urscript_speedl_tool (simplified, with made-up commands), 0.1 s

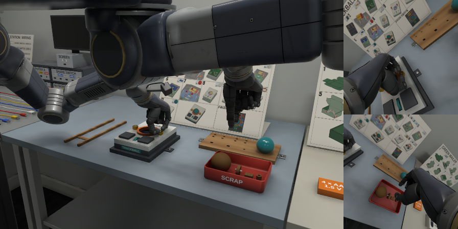R 153 228 645, 0 100 0, 48 0 88, 12, tips 15 28 124, 15 66 126, 6 44 74, -10 40 66, -21 39 59. L -36 333 811, 1 100 0, -54 1 -84, 5, tips 18 -32 106, 18 -61 108, 7 -44 65, -10 -41 58, -21 -41 52. Base. Camera 382, 0 32 95, 100 0 0

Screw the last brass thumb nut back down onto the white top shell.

right: speedl(in_tool([0.000, 0.000, 0.000, 0.00, 0.00, 0.00]), a=5)
right: rq_move(223)
right: set_thumb([0.000, 0.000, 0.000])
right: set_index([0.000, 0.000, 0.000])
right: set_middle([0.000, 0.000, 0.000])
right: set_ring([0.000, 0.000, 0.000])
right: set_little([0.000, 0.000, 0.000])
left: speedl(in_tool([0.000, 0.000, 0.000, -0.01, 0.00, 0.78]), a=5)
left: rq_move(255)
left: set_thumb([0.000, 0.000, 0.000])
left: set_index([0.000, 0.000, 0.000])
left: set_middle([0.000, -0.010, -0.015])
left: set_ring([-0.009, -0.007, -0.009])
left: set_little([0.000, 0.000, 0.000])
set_base([0.000, 0.000, 0.00])
